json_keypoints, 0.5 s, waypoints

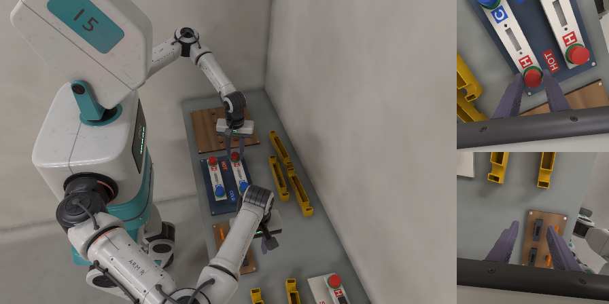R 428 -217 108, 0 0 -100, -99 -12 0, 53. L 425 210 60, 0 0 -100, -97 23 0, 37. Base. Camera 325 -643 991, 6 68 -73, 99 -10 -2
{"right": {"points": [427.8, -217.4, 228.4, 464.0, -213.1, 108.4, 391.4, -221.6, 108.4]}, "left": {"points": [424.8, 210.1, 180.4, 397.2, 216.2, 60.3, 452.6, 203.4, 60.4]}, "base": [0.0, 0.0, 0.000]}

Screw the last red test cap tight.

{"right": {"points": [427.7, -217.5, 228.1, 463.9, -213.1, 108.1, 391.3, -221.6, 108.2]}, "left": {"points": [424.4, 210.3, 180.2, 414.7, 208.3, 60.2, 434.4, 211.8, 60.2]}}
